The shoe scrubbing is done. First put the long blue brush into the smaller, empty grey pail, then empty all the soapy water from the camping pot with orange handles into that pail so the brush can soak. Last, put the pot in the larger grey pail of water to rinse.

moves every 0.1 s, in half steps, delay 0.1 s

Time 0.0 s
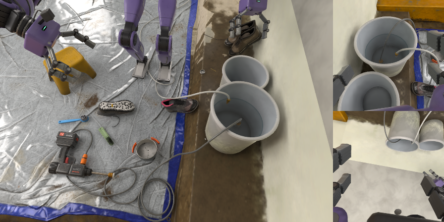C560 R438623367578560484520499598128e368616452 L596649430498560420401487493128e578598560

hold
E496509
E488529
E480548
E479552
E485536
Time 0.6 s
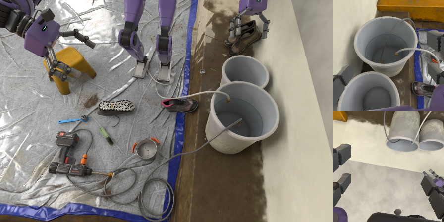C560 R438623367578560484520499598128e368616452 L596649430498560420401487493128e578598560

hold
hold
hold
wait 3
R500502500
R500508500e494502500 L500508500e496510500
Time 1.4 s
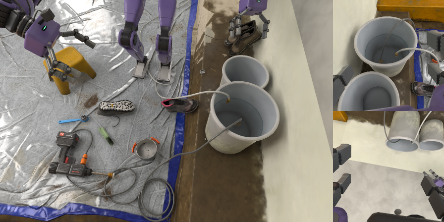C560 R438623367578560484520499598128e368616452 L596649430498560420401487493128e578598560

R500520500e488508500 L500520500e492524498
R500532500e486520498 L500530500e490534496
R500542500e486532496 L500538500e488540496
R500550498502500500500e486538496 L500548500502500500500e488544494
R500550500e488540496 L500550500e490542494
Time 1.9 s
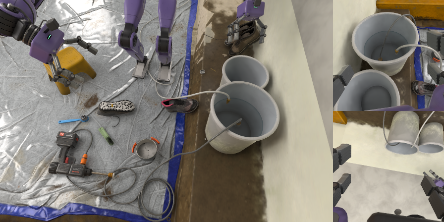C560 R438632367578560485520499598128e365621452 L596658430497561420401487493128e575605560

R500546500e488540498 L500546498e490538496
R500540500e488540496 L500538500e492532496
R500538500e488540496 L500538500e492530496
R498540500e488540496 L500540500e492532496
R500540498e490542496 L500540500e492532496
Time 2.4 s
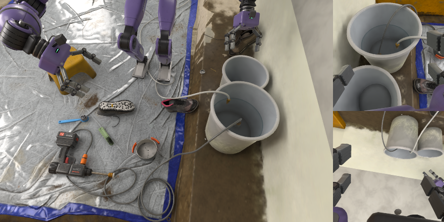C560 R438644367578560485520498598128e362632451 L596670430498561421401487493128e573616558

R500538498e490540494 L500538500e492530496
R500536500e488540496 L500538500e492530496
R500538500e490540496 L500540500e492532496
R500536500e490538496 L500536500e492530496
R500536500e490538496 L500538498e492530496
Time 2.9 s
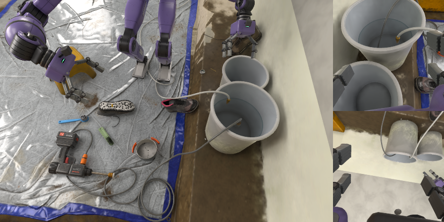C560 R438655366578560485520498598128e359643450 L596681430498561421401487493128e571624557

R500538500e490538498 L500540500498500500500e492532494
R500536500e490536498 L500536500e492530496
R500536500498500500500e490534498 L500538500e492530496
R500536502e490534500 L500538500e492532494
R500534502e492530498 L500536500e492530496
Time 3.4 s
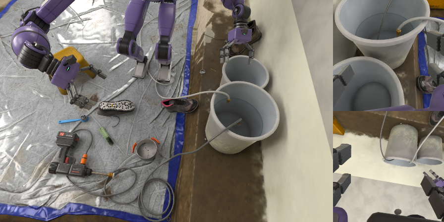C560 R438666366578560484520499598128e356653449 L596692430498560420401487493128e569633556

R500526500e492524498 L500528500e496524498
R500518500e494514498 L500518500e496512496
Re496502500 L500508500e500502500
R500502502
hold
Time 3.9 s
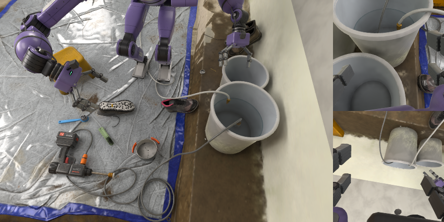C560 R438670367578560484520499598128e354658448 L596697430498560420401487493128e567638555

hold
R500504500500500500477
R494512502
R488522506502500504460
R476542515502502508460
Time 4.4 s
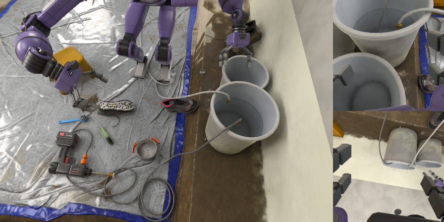C560 R437672367578561484520499598124e354658449 L596697430498560420401487493128e568638555

R465562521502504510460
R455578525502504514466
R449586530502504516500
R445588534503504518500
R443586534503504518500
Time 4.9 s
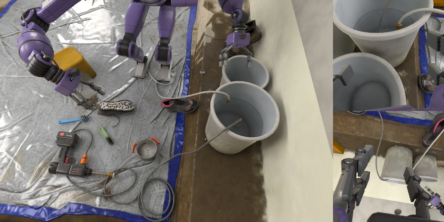C560 R426692374570570484524499597066e350659459 L596697430497560420401487493128e568638555

R443584534501504520500
R443584534501506520500
R443582536501506520500
R441584538501504520500
R441582538499504520500
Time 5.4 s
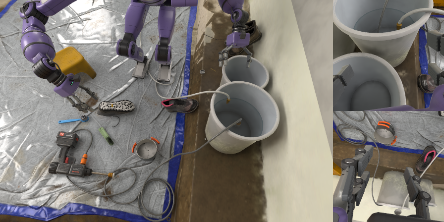C560 R410715384555581481528503596066e345657472 L596697430497560420401487493128e568638555

R441582538499504520500
R441582540499504520500
R441582540499506520500
R441582540497506520500
R443582540497504520500
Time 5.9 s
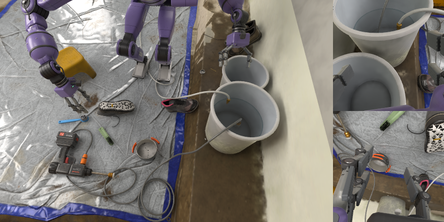C560 R394738395538590478531510594066e344656483 L596697430497560420401487493128e568638555

R445582540499504520500
R447582540497506520500
R447584540497506520500
R449586542497504518500
R451586539497504518500
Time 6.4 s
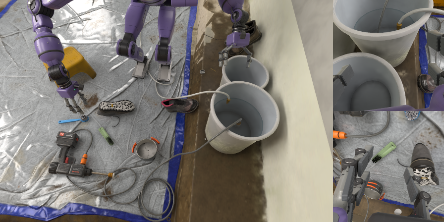C560 R379762406520594474532519593066e346660491 L596697430498560420401487493128e568638555

R455586539497504518500
R461580535494504516500
R467570531496504512500
R477548521498504508500
R486528512498502506500
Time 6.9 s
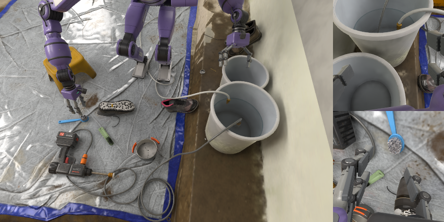C560 R368783415507595471532526591066e352670498 L596697430498560420401487493128e568638555

R494514506
hold
hold
hold
hold
R500510498
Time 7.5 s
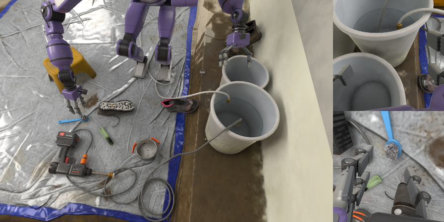C560 R367786416505595470532527591066e354672498 L596697430498560420401487493128e568638555

R500520496500502500500
R502536494498504500500
R502550492498504500500
R500558490500504498500
R500558490
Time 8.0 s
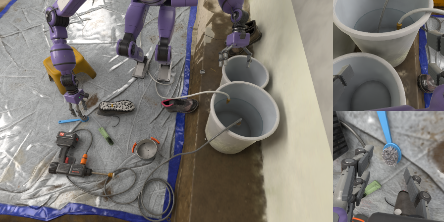C560 R367795415504595469535528590066e358678496 L596697430498560420401487493128e568638555

R502550492
R502538494
R500524496
R500516500
hold
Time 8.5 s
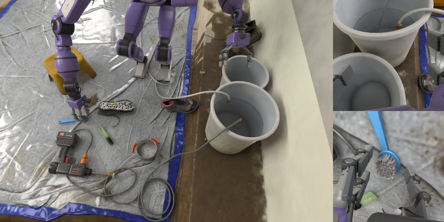C560 R367806413505595469535527589066e364685489 L596697430498560420401487493128e568638555

hold
R498500500500500500484
R498502500
R500502500
hold
hold
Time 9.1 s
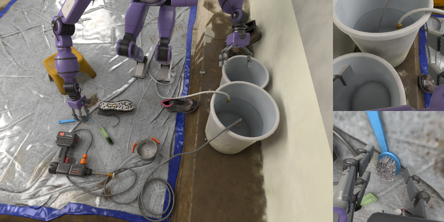C560 R367807413505595469536527589059e365685488 L596697430498560420401487493128e568638555

hold
R500500502500500500484
R500502502
hold
hold
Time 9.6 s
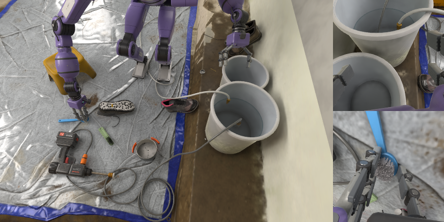C560 R367807413505595469536527589038e365685488 L596697430498560420401487493128e568638555

R500502500500500502490
R500502500500500502490
R500502500500500500490
hold
hold
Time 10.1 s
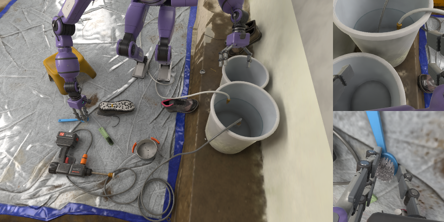C560 R367807413504595469535528589037e365685488 L596697430498560420401487493128e568638555

R500498502
R502494504500502500500
R506486506
R508474510
R510460514
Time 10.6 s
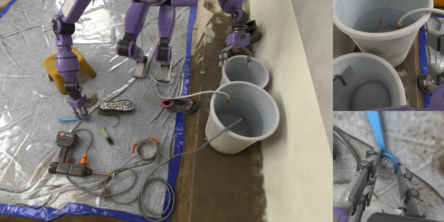C560 R367805414504595469536527589037e364685490 L596697430498560420401487493128e568638555

R514452516e483478543
R514450516e483478541
R510452514
R508464510
R506478506
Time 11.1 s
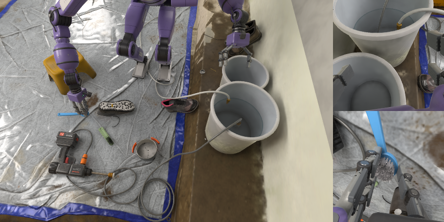C560 R371793418504595469536528589037e359679500 L596697430498560420401487493128e568638555

R502490504
hold
hold
hold
R500492500
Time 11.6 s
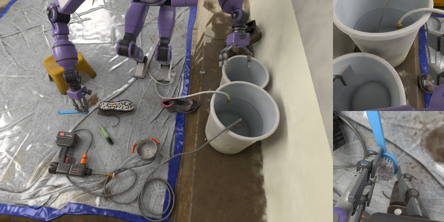C560 R371790419504595469536527589037e358677502 L596697430498560420401487493128e568638555

R500480502
R500464504
R502448502498498500500 L498500500500500500471
R510434500498492500500 L492496498500504502500
R520426493496486500500 L480490493502508502460
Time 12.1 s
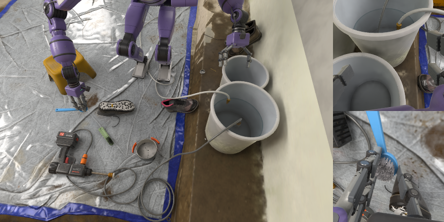C560 R372780420504595468535528589037e355673505 L595697430497560420401487494128e568638555

R536426485494480498500 L462482485502514506460
R549428477492472498500 L445476478504520510460
R559432474490468500500 L429472470506524514460
R565438476490466498500 L419470466506528516460
R569446480488466496500 L415472464505528520475
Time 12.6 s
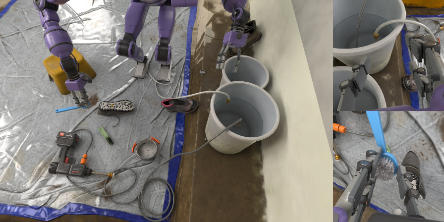C560 R384760414512592463513535593037e348662504 L581691424478563425403478510066e575634552

R573450482488466496500 L413476463507528522500
R578454484488466496500 L413480463507528522500
R578458486486466496500 L415486460507526524500
R578460488486466496500 L415490460509524524500
R580464492486466496500 L413494459509526522500
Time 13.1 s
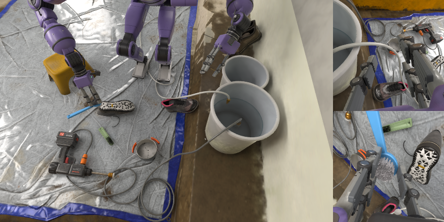C560 R405747410527587459484546587037e345658499 L557685414447559439415457532046e591635537

R580466494486466494500 L411498457509526522500
R580468496486468494500 L411500457513526520500
R582470498486468494500 L411504455514526516500
R582472500486468494500 L411508453516526512500
R580472502484468494500 L413512453518526507500
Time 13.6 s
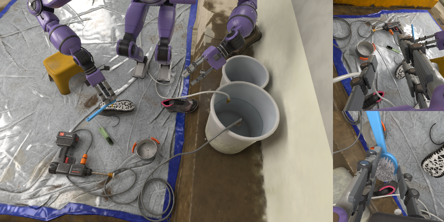C560 R428738409544580459460558571037e346660492 L531686401425554462434439544046e607643507

R582472504484466494500 L415514452520526505500
R580472506484468494500 L419514454522526501500
R576472508484468496500 L423514456524524499500
R568474510484470496500 L433514462522520495500
R560474510486474496500e507504466 L445514466520518493500e476482375
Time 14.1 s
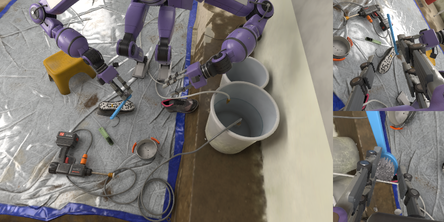C560 R450730410559572463444569545037e348665484 L508690389418556493447428544046e611643463

R556472512488474496500 L451512467520516491500e467508395
R554468514486472496500 L451512467520516491500e453542407
R553466516486474496500 L449514469522516491500e445552414
R547464519486476496500 L453512471520514489500e444542420
R537466517488478498500 L461510477518512489500e450528433
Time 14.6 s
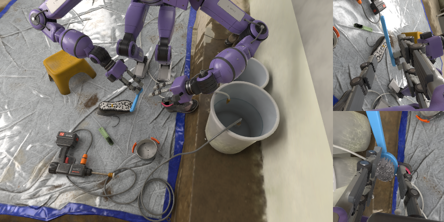C560 R465722414569565469438576520037e350667475 L494693380424562519448424538046e600648433

R524472511492484498500 L474506485512508494500
R512484508494490498500 L486504490506504496500
R504492504
hold
L500500500
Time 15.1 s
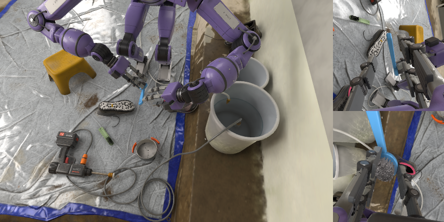C560 R470717416573563473437577509037e350665471 L489695377428563528446423535046e591653422

hold
L498500502
L492504504
L484510506
L472518511500502498500
L460524515500504496500
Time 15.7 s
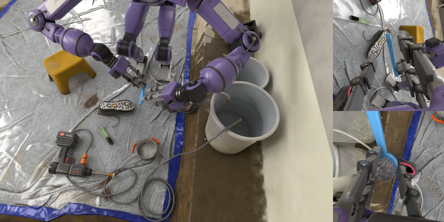C560 R470717416573563473437577509037e350665471 L488696378428564528446423535046e591654422

L454530517
L455532519500502498497
L462530517
R500500500 L472524511
L482516509
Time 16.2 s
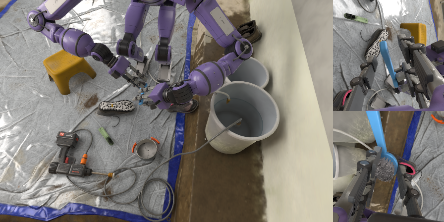C560 R470717416573563473437577509037e350665471 L476704383430565530445425536046e584660419

L490510504
hold
hold
L500500500498500500464
L500500500
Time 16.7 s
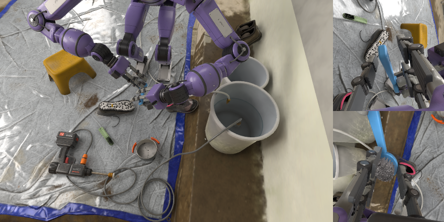C560 R470717416573563473437577509037e350665471 L474706384430565529445425536043e582662419

L500500500500500500500
hold
hold
hold
R500502500502500500533 L500498500502500502496
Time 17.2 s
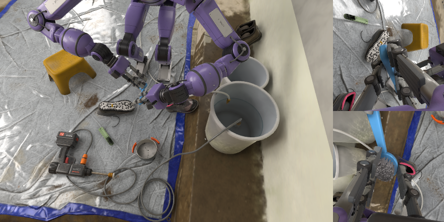C560 R470717416573563472437577509037e350665471 L474706384431566529445425537010e583662419

hold
hold
hold
hold
hold
hold
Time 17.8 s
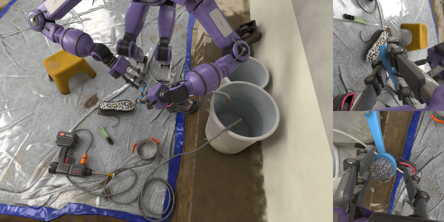C560 R470717416573563473437577509070e350665471 L474706384430565529445425536010e582662419

hold
R498498500
R492492502
R482484507
R466472513
R452462515498500500500 L502498502
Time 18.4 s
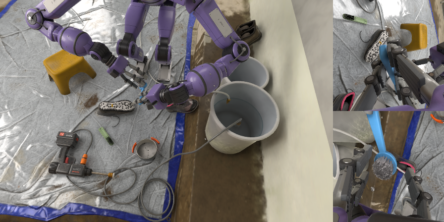C560 R468715417573563473437577510070e349662471 L474706384430565529445425536010e583663419

R440460518496504500500 L512496504498496500500
R430468518496510500500 L528494507496492504500
R428484514492516498500 L548490515494490506500
R430500510488520498500 L565488522494486508500
R436508508488520500500 L579484526492482508500
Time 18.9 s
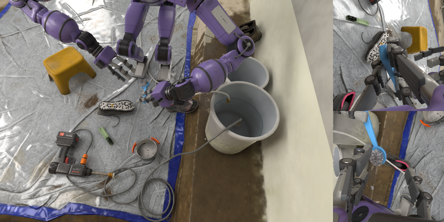C560 R451706421571562465438578511070e338640482 L480705386427564524445424536010e590659425

R444512504490520500500e505506594 L589480527492480508500
R462512501492516500500 L589480527494480504500e566412580
R474510501494512500500 L581480526496482502500
R484506498 L577480524496484500500e538442581
L579478526496484496500e527482601
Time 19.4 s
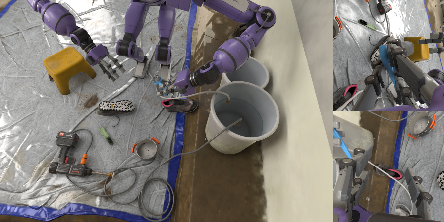C560 R438709423565558450440579514070e338638502 L503700393421561505443424530010e609639447

L583478526498484494500e521498613
L591476527498482492500
L597474531498480490500
L599474531498480488500
L599474531498482486500
